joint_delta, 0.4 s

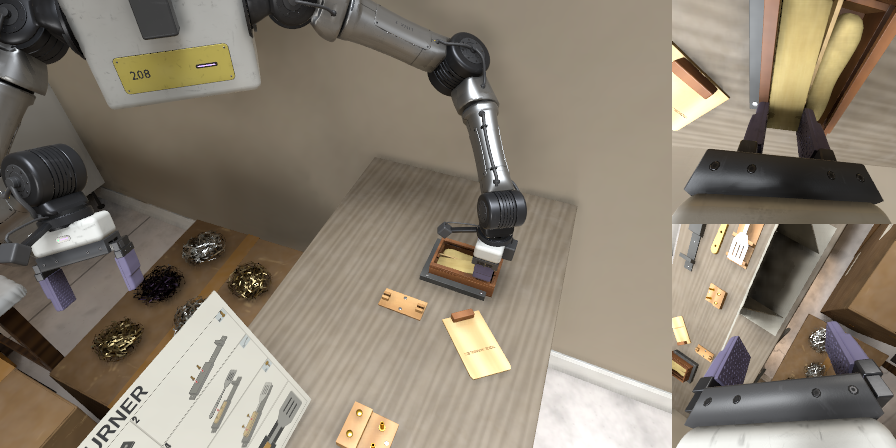R joints 40 31 -47 128 35 -103 62, 470 -126 337, 48 12 -87, 3 -99 -12, 94. L joints 5 66 -34 81 67 -61 58, 358 566 59, 0 0 -100, -79 62 0, 37. Torso joints 514. Base. Camera 912 177 811, -71 8 -69, 18 98 -7

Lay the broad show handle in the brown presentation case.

L502496499495498500497510 B500500500
